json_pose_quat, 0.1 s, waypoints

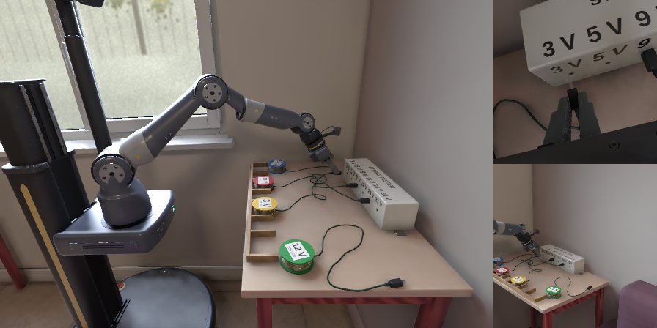R 780 181 56, 58 -1 -82, -1 -100 0, 12. Base. Camera 491 -678 444, -5 92 -38, 100 3 -5
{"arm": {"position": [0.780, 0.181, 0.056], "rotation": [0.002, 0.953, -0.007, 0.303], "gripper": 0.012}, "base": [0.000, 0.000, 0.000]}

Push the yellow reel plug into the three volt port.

{"arm": {"position": [0.784, 0.178, 0.056], "rotation": [0.001, 0.952, -0.004, 0.306], "gripper": 0.000}}
